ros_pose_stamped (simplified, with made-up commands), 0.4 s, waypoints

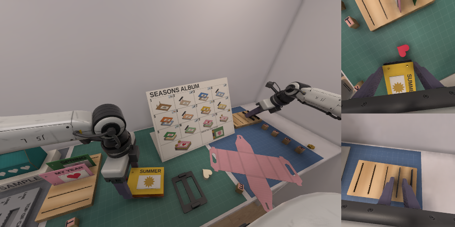R 464 -729 837, 52 -6 -85, -13 -99 -1, 24. L 388 -3 842, 0 0 -100, 91 -41 0, 90. Base. Head -26 36. Camera 149 -38 1264, 73 -35 -58, -43 -90 0
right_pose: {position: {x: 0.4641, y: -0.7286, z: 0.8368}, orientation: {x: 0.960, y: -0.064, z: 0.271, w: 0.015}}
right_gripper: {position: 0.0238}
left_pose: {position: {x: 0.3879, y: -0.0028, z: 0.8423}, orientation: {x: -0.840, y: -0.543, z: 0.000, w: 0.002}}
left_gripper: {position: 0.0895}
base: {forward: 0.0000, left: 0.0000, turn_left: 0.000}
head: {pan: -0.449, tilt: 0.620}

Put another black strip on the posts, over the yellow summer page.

right_pose: {position: {x: 0.4643, y: -0.7286, z: 0.8379}, orientation: {x: 0.960, y: -0.064, z: 0.271, w: 0.015}}
right_gripper: {position: 0.0000}
left_pose: {position: {x: 0.3877, y: -0.0029, z: 0.8332}, orientation: {x: -0.837, y: -0.547, z: -0.004, w: 0.005}}
left_gripper: {position: 0.0841}
base: {forward: 0.0002, left: 0.0000, turn_left: 0.001}
head: {pan: -0.442, tilt: 0.621}
